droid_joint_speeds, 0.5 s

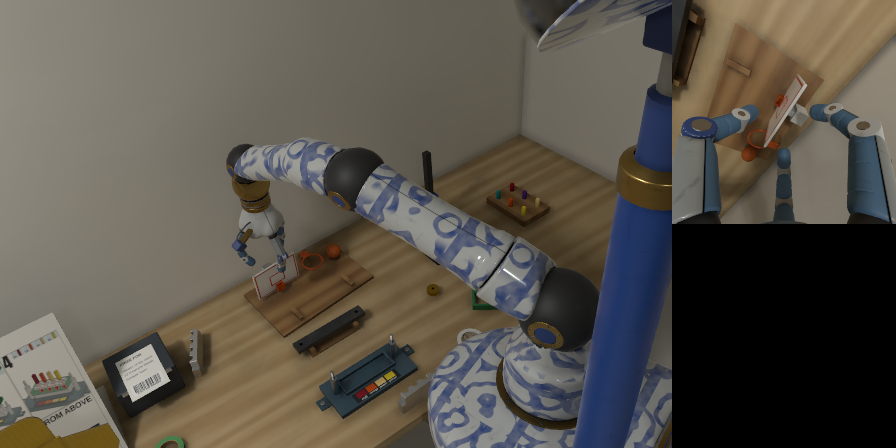R joints -7 63 -16 52 16 65 5, 697 -2 116, 5 0 -100, 98 -21 5, 67, tips 0 -41 147, 36 21 147, -36 21 146. Torso joints 576. Base. Camera -156 571 1002, 57 -52 -63, -75 -64 -15

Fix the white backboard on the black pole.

[0.01, 0.10, 0.02, 0.00, 0.00, -0.11, -0.02, 0.65, 0.000, 0.014, 0.000, -0.009, -0.007, 0.000, 0.009, -0.005, 0.000, 0.000, 0.000, 0.000, 0.000]
